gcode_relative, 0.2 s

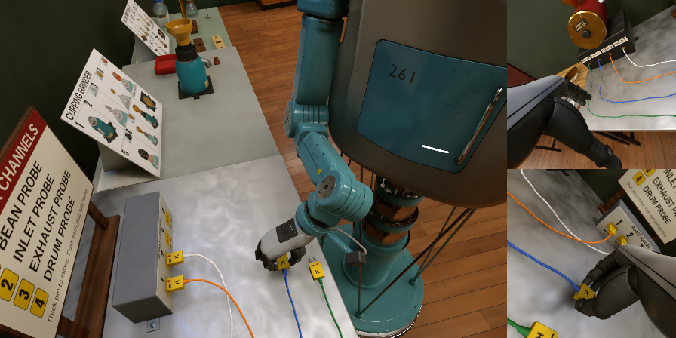R 397 -83 41, -5 -5 -100, 77 -63 -1, 22, tips 15 25 125, 21 61 126, 4 62 125. L 428 222 245, 0 0 -100, -100 0 0, 96, tips 15 12 123, 21 -106 124, 4 -106 125. Base. Camera 595 96 600, -46 -53 -72, -69 72 -9

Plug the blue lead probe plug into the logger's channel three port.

T1 G91 G1 X9.7 Y-27.5 Z22.0 A0.1 B-0.1 C11.1 S4.3
T1 M100 (thumb) 1.6 16.8 -7.6
T1 M100 (index) -0.4 -10.4 -4.5
T1 M100 (middle) -0.3 -5.7 -2.5
